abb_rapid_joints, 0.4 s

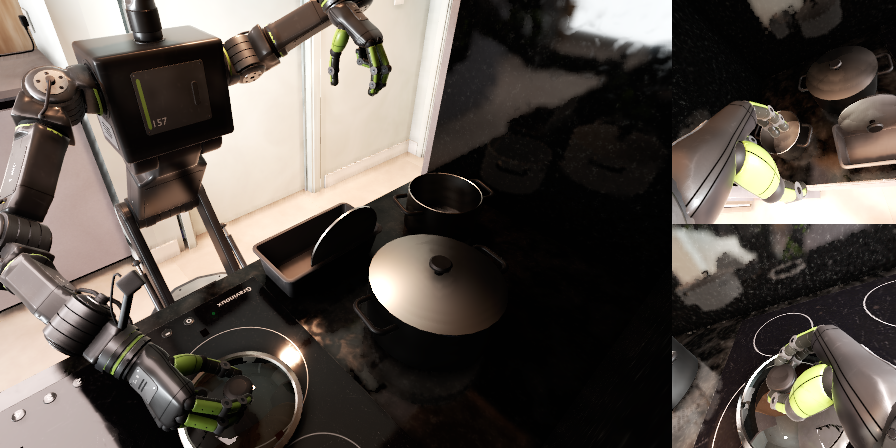R joints 53 34 -38 63 -104 39 -142, 711 -221 963, 27 78 -56, 95 -32 1, 30, tips 15 24 124, 24 69 126, 6 68 125, -10 40 60, -21 40 55. L joints 135 50 -98 107 91 -93 74, 460 221 1230, 2 -8 -100, -95 -31 0, 70, tips 15 -5 125, 23 -90 125, 6 -90 125, -10 -40 66, -21 -40 59. Torso joints 418. Camera 1019 -324 1500, -58 53 -62, 66 75 3
T_ROB_R: MoveAbsJ [53.3,34.3,-37.5,62.6,-103.9,38.9,-142.0], vmax, fine, tool0;
T_ROB_R: g_MoveTo 30.2;
T_ROB_R: Set_thumb [14.8,23.6,124.1];
T_ROB_R: Set_index [23.9,69.4,125.6];
T_ROB_R: Set_middle [6.0,68.1,125.0];
T_ROB_R: Set_ring [-9.8,40.0,60.4];
T_ROB_R: Set_little [-21.1,39.6,54.7];
T_ROB_L: MoveAbsJ [135.4,50.2,-98.4,107.0,91.0,-92.7,73.9], vmax, fine, tool0;
T_ROB_L: g_MoveTo 70.1;
T_ROB_L: Set_thumb [14.9,-4.5,124.5];
T_ROB_L: Set_index [23.4,-89.6,125.2];
T_ROB_L: Set_middle [6.2,-89.6,125.3];
T_ROB_L: Set_ring [-9.9,-40.1,65.8];
T_ROB_L: Set_little [-21.2,-39.5,59.4];
Set_torso [417.8];

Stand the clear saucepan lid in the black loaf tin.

T_ROB_R: MoveAbsJ [55.0,35.8,-38.1,65.6,-105.4,40.9,-139.2], vmax, fine, tool0;
T_ROB_R: g_MoveTo 15.3;
T_ROB_R: Set_thumb [18.1,52.1,114.6];
T_ROB_R: Set_index [21.9,53.2,121.1];
T_ROB_R: Set_middle [6.0,55.1,120.0];
T_ROB_R: Set_ring [-9.9,40.5,57.8];
T_ROB_R: Set_little [-21.2,40.7,52.0];
T_ROB_L: MoveAbsJ [135.5,50.3,-98.4,107.2,91.0,-92.8,74.0], vmax, fine, tool0;
T_ROB_L: Set_thumb [14.6,-4.4,124.6];
T_ROB_L: Set_index [23.4,-89.5,125.2];
T_ROB_L: Set_middle [6.3,-89.6,125.3];
T_ROB_L: Set_ring [-10.0,-40.0,65.7];
T_ROB_L: Set_little [-21.3,-39.5,59.2];
